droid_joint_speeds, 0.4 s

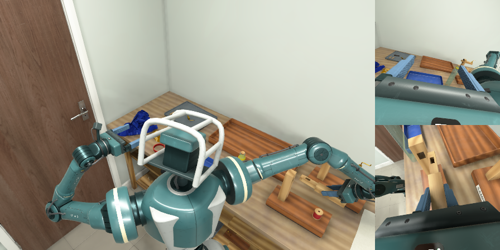R joints 24 118 -143 62 -132 -103 23, -38 -657 1032, 68 31 -67, 41 -91 -1, 32. L joints 55 45 2 143 -83 67 25, 303 103 1326, 41 -91 -7, -91 -41 6, 110. Torso joints 418. Base. Camera -486 163 1944, 75 -27 -61, -34 -94 -1

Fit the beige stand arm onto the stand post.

[0.05, 0.09, 0.07, 0.18, -0.25, 0.12, -0.16, 1.00, 0.02, 0.00, -0.01, 0.00, 0.00, 0.00, 0.01, 0.00, -0.003, 0.000, 0.000, 0.000]
